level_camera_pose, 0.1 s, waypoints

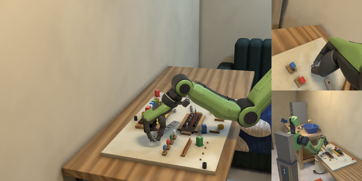R 39 611 1162, -2 100 0, -100 -2 -8, 2, tips 15 33 125, 16 57 126, 6 44 69, -10 41 61. Base. Camera 1491, -2 34 94, 100 5 0
R510653540498600500400498492002t500500500i500500500m500500500r500500500 B500500500

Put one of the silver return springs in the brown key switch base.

R510643540500600500400500492000t500506498i501494498 B500500499
